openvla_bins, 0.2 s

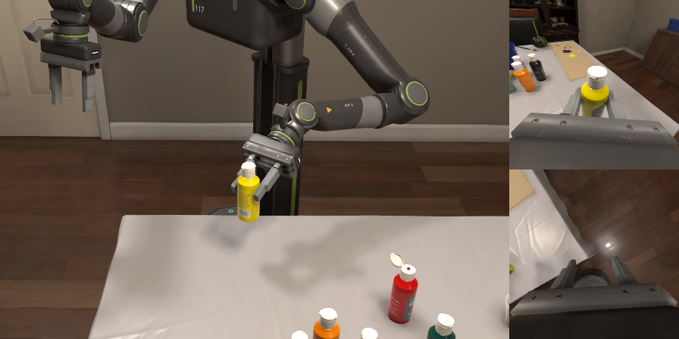R -361 -134 1153, -9 92 38, -91 -24 35, 65. L -14 39 1135, -52 71 -48, -84 -30 46, 41. Camera 1575, 1 -84 -54

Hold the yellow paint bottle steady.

127 129 122 115 104 121 57 91 115 128 128 151 144 73
